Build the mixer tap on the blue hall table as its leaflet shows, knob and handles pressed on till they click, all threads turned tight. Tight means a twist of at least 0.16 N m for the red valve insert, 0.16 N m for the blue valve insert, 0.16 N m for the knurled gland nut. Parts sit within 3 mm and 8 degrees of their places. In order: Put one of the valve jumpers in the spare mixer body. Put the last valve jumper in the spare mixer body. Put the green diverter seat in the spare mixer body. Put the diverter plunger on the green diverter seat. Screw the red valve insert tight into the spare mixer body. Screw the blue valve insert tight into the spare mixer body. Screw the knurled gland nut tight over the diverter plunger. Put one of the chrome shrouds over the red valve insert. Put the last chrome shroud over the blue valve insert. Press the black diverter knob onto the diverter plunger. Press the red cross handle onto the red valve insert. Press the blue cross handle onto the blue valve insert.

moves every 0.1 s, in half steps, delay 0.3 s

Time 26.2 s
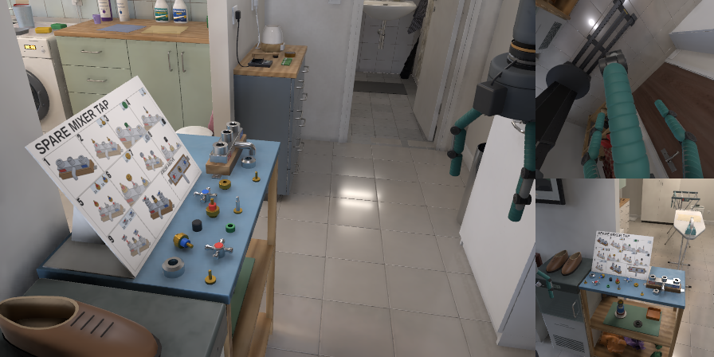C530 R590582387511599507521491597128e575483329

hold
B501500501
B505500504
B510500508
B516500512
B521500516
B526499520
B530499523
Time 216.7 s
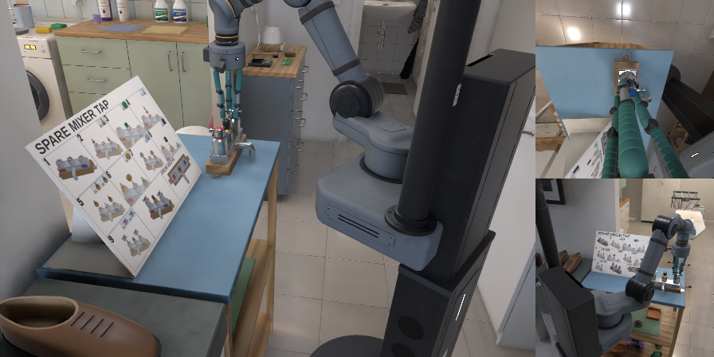C530 R472613544500600501582500558029e520523512

R502490499
hold
hold
R500494500500500500510
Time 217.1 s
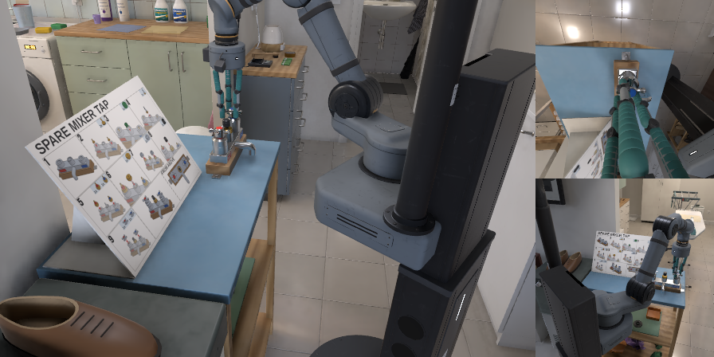C530 R472613544500600500582500558029e520523512

R500494500500500500509
R501498497
hold
R500492500
R500474500
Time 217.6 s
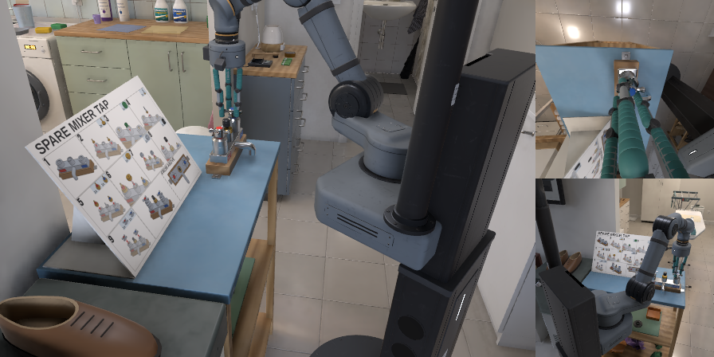C530 R472611544500600500582500557037e520523512

R504454501502500506500
R511440500502500512500
R522442501503500526500
R530456502506500540500
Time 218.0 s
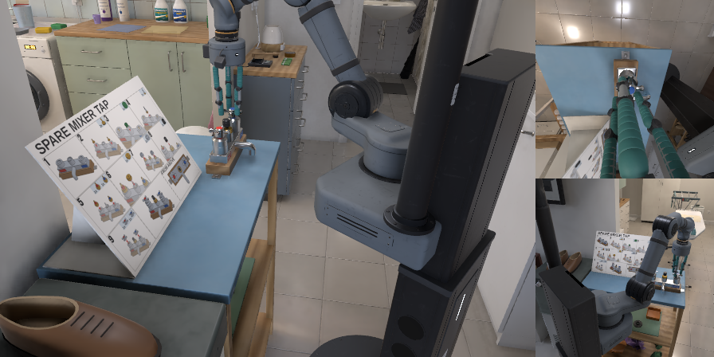C530 R472608544499600500582500558038e522521511

R537466503508500550500
R537470503507500555500
R537470503507500555500
R539470503508498552500
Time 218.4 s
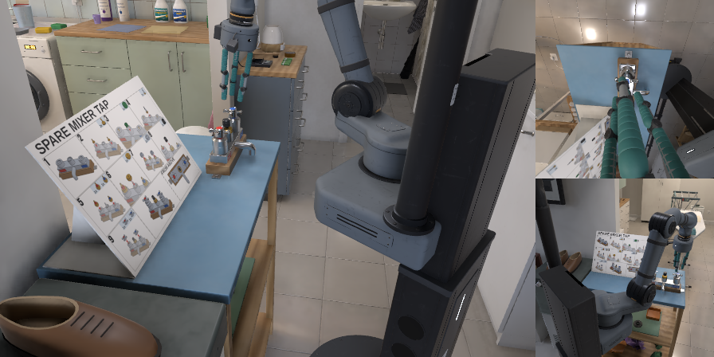C530 R476598544481598503580513558038e537515507

R539470503508498552500
R537470503507500549500
R534474505505502543500
R525482504503500531500
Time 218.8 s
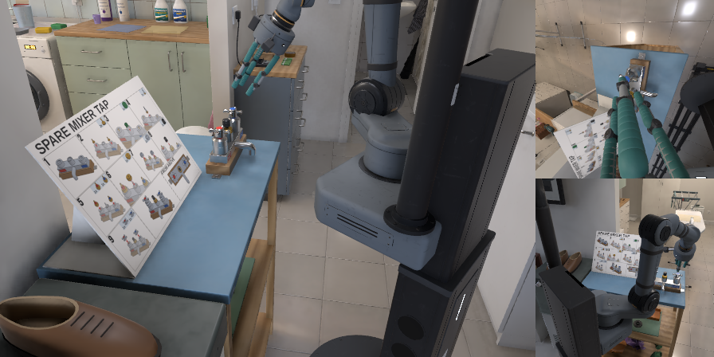C530 R485590544441580510567542561038e570511497

R515488505503500520500
R508494504502500512500
hold
hold
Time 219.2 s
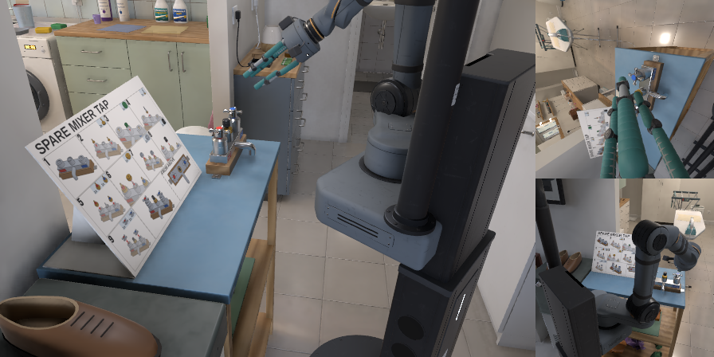C530 R491586545423562513555556562038e579511495

hold
R500500500
hold
hold
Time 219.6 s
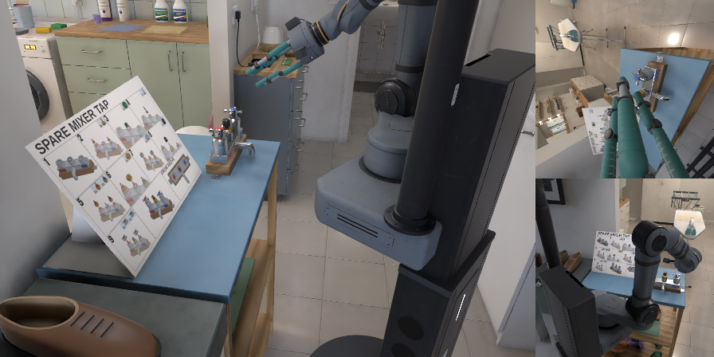C530 R492585545419558514552558563038e581511495

hold
hold
hold
hold
